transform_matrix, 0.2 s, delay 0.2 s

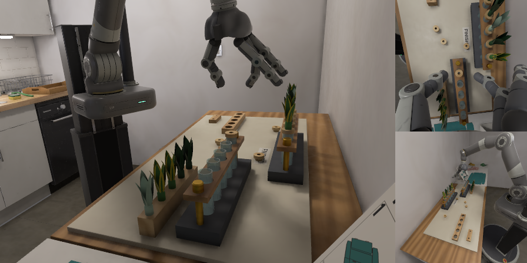R 638 120 284, -7 25 -97, 93 37 3, 59, tips 0 -42 176, 30 118 163, 0 40 178, -30 118 163. Camera 1143 -422 380, -74 60 -30, 64 77 -5
matrix: -0.366 0.928 -0.070 0.638 0.895 0.372 0.246 0.120 0.254 0.027 -0.967 0.284; gripper: 0.059; thumb: 0.000 -0.042 0.176; index: 0.030 0.118 0.163; middle: 0.000 0.040 0.178; ring: -0.030 0.118 0.163

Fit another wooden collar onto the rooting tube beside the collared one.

matrix: -0.441 0.893 -0.083 0.610 0.870 0.449 0.203 0.198 0.219 0.017 -0.976 0.323; gripper: 0.060; index: 0.030 0.124 0.157; middle: 0.000 0.041 0.177; ring: -0.030 0.124 0.157
